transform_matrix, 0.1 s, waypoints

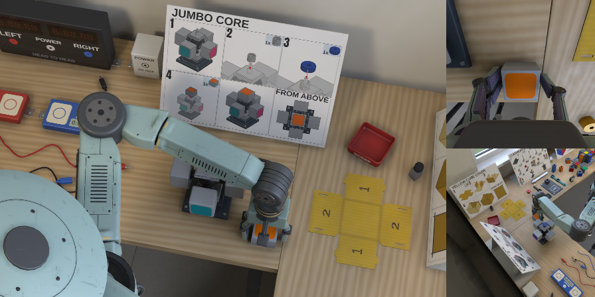R 601 -136 762, 0 0 -100, 36 -93 0, 74. Base. Camera 6 -380 2278, 42 25 -87, 54 -84 1
matrix: 0.934 0.357 0.003 0.601 0.357 -0.934 -0.003 -0.136 0.001 0.004 -1.000 0.762; gripper: 0.074
base: 0.000 0.000 0.000

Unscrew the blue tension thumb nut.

matrix: 0.931 0.365 0.001 0.601 0.365 -0.931 -0.001 -0.136 0.001 0.001 -1.000 0.771
